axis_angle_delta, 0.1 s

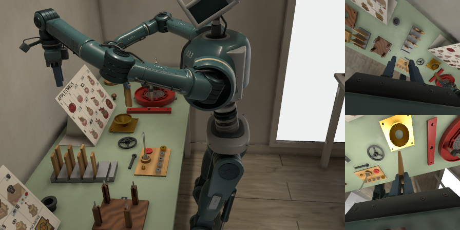R 458 -252 251, -31 0 -95, -3 -100 1, 9. L 559 221 495, 1 0 -100, 34 -94 0, 34. Base. Camera 28 1239 973, 12 -85 -51, -99 -12 -4

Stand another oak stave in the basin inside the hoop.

right position: 0.0 -6.0 0.9; rotation: 0.00 0.04 1.00 14.0; gripper: 0.0
left position: 0.0 0.0 0.0
base: 0.0 0.0 0.0
